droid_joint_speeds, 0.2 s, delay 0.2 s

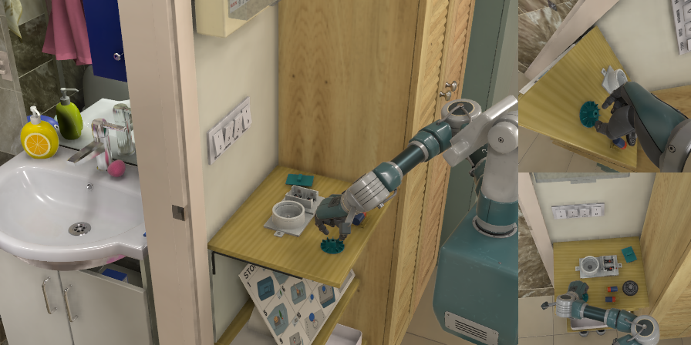R joints 100 54 -109 130 -134 84 -108, 480 -173 45, 2 -32 -95, 100 8 0, 16, tips 15 25 124, 15 69 125, 6 43 74, -10 40 66, -21 39 60. Torso joints 626. Base. Camera -216 1143 1155, 49 -69 -53, -82 -57 -1

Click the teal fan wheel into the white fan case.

[-0.07, -0.02, -0.03, -0.03, -0.09, -0.04, 0.03, 0.88, 0.000, 0.020, -0.002, 0.003, -0.019, -0.002, 0.000, 0.000, 0.000, 0.000, 0.000, 0.000, 0.000, 0.000, 0.000, 0.000, 0.000, 0.000, 0.00]
